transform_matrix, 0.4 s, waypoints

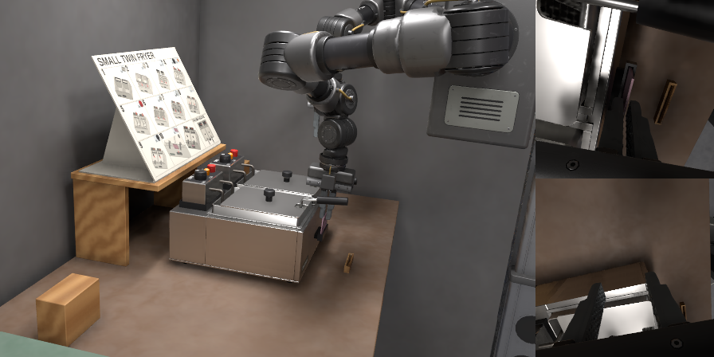R 467 -284 1047, 0 0 -100, -99 -14 0, 45. L 373 -41 898, 5 0 -100, -99 -14 -5, 6. Base. Camera 0 1235 1378, 37 -88 -29, -91 -40 6
right matrix: 0.136 -0.991 -0.004 0.467 -0.991 -0.136 0.000 -0.284 -0.001 0.003 -1.000 1.047; gripper: 0.045
left matrix: 0.137 -0.990 0.047 0.373 -0.991 -0.137 0.000 -0.041 0.006 -0.046 -0.999 0.898; gripper: 0.006
base: 0.000 0.000 0.000

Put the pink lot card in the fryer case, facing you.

right matrix: 0.126 -0.992 -0.004 0.468 -0.992 -0.126 -0.003 -0.283 0.002 0.005 -1.000 1.046
left matrix: 0.135 -0.990 0.046 0.373 -0.991 -0.135 -0.001 -0.041 0.007 -0.045 -0.999 0.913; gripper: 0.007
